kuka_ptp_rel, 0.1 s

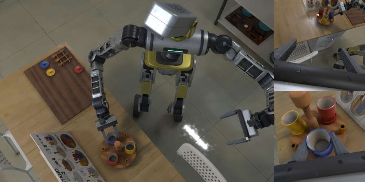R joints -4 42 -6 106 -121 43 -22, 481 -278 92, 70 39 -60, 49 -87 -1, 53. L joints 59 60 -31 93 -66 89 -43, 467 249 380, 16 -75 -64, -97 -24 3, 110. Torso joints 433. Base. Camera 864 -127 1511, -43 -3 -90, -10 99 2

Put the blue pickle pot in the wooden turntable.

R: GRIP(62.6)
